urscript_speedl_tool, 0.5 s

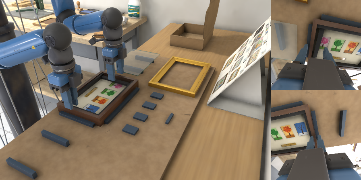R -215 434 592, -1 100 0, -47 0 -89, 14. L -85 447 807, 0 100 -1, -46 -1 -89, 55. Base. Camera 515, -1 55 84, 100 2 0

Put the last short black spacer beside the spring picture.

speedl(in_tool([0.000, 0.000, 0.000, 0.00, 0.00, 0.00]), a=5) # right
rq_move(217) # right
speedl(in_tool([0.000, 0.000, 0.026, 0.00, 0.00, 0.00]), a=5) # left
rq_move(108) # left
set_base([0.000, 0.000, 0.000])
